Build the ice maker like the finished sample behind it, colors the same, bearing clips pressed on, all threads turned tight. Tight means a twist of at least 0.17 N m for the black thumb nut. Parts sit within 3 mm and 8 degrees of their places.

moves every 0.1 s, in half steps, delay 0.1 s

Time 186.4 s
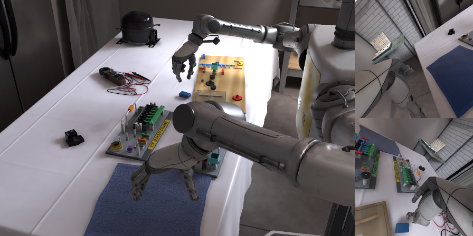C534 R510695621499600498416498445018t514526634i517572635m507547580r489543572e617659635 L495660412500600500599500484104t509510633i525388635m506387635r489387631e572593339

R561498618502528498500r500500499
R561500620502528498500m500500501r500500501
R561500618502528498500
R561500618500528498500
R563500618502528498500
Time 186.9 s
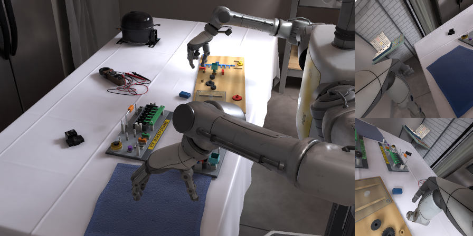C534 R526695652499600499405499468016t515528634i516573635m507547580r489543571e631655635 L495660412500600500599500484104t509510633i525388635m506387635r489387631e571593339

R563500618502528498500
R561500618502528498500
R561502618502526498500
R559504615502526498500
R555514605502526498500
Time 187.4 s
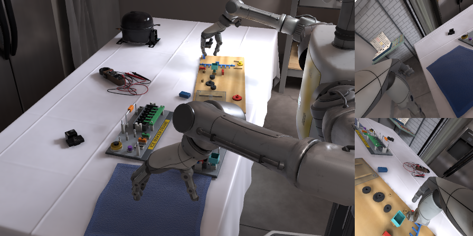C534 R542695683499600500400499491016t515528634i516573635m507547580r489543572e635652635 L495660413500600500599500484104t509510633i525388635m506387635r489387631e571593339

R546528588502524498500
R533544564502520498500
R518554534502512498500
R507554511502506500500
R502544500
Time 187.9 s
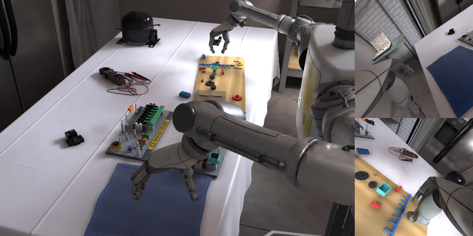C534 R552703704500600500400500510016t515528634i516573635m507547580r489543572e631654635 L495660413500600500599500484104t509510633i525388635m506387635r489387631e571593339

R500528496500502500500
R500512496
hold
hold
hold
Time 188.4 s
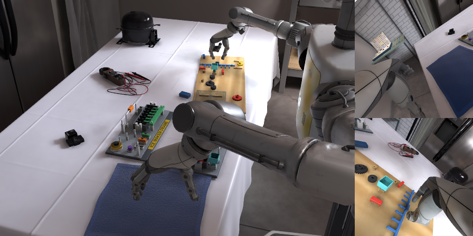C534 R553710704500600500401500511016t515528634i516573635m507547580r489543572e630657634 L495660413500600500599500484104t509510633i525388635m506387635r489387631e571593339

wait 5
R500496496
hold
R500496496
hold
hold
R500502496
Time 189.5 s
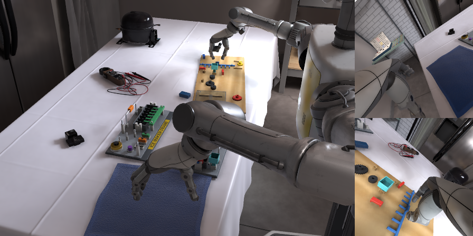C534 R552710703500600500401500511016t515528634i516573635m507547580r489543572e630657634 L495660413500600500599500484104t509510633i525388635m506387635r489387631e571593339

R498508496
R498514496
R500516498
R502516498
R500512498
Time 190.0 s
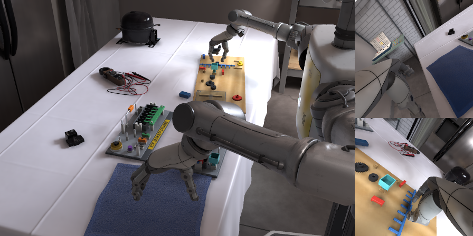C534 R552714703500600500401500511016t515528634i516573635m507547580r489543572e630659634 L495660413500600500599500484104t509510633i525388635m506387635r489387631e571593339

R500508498
R500504498
hold
R502498498
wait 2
Rt500503500i500499500
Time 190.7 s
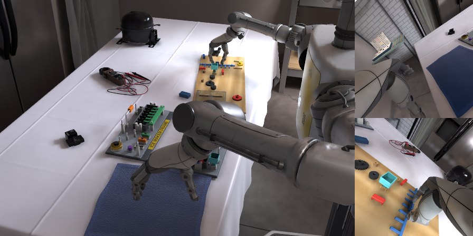C534 R552716703500600500401500511016t515528634i516573635m507547580r489543572e629660633 L495660413500600500599500484104t509510633i525388635m506387635r489387631e571593339

Rt501506500i500496500
hold
Rt501505500i500496500
Rt500504500i500496500
Rt501504500i501496500
Rt501504500i501496500
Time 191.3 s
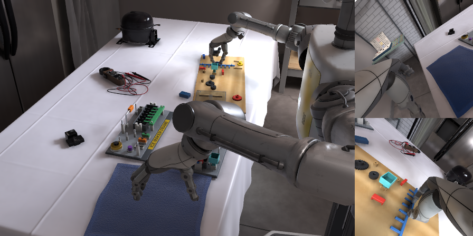C534 R552716703500600500401500511007t516535634i516568635m507547580r489543572e629660633 L495660413500600500599500484104t509510633i525388635m506387635r489387631e571593339

Rt500503499i500497499
Rt501510497i501490497m500500498r500500498
Rt502517494i503483494m500500496r500500497
Rt502519493i503481493r500500497
Rt502519493i503481493m500500497r500500497
